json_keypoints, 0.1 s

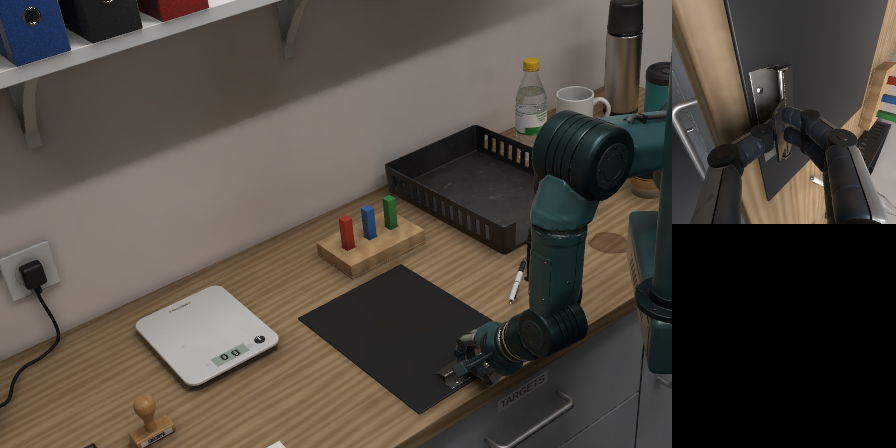R 70 411 885, 50 51 -70, 50 49 71, 0, tips 0 -6 121, 10 4 122, -10 4 122. Camera -970 339 1769, 83 20 -51, 17 -98 -11
{"arm": {"points": [9.2, 350.2, 969.3, 64.8, 405.9, 878.2, 74.7, 415.8, 892.4], "thumb": [0.0, -6.2, 121.3], "index": [9.7, 3.9, 121.5], "middle": [-9.7, 4.1, 121.6]}}

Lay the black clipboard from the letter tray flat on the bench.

{"arm": {"points": [8.9, 350.5, 970.3, 64.1, 405.6, 878.5, 74.1, 415.5, 892.7], "thumb": [0.0, 10.3, 110.8], "index": [9.7, -6.1, 116.5], "middle": [-9.7, -5.9, 116.6]}}
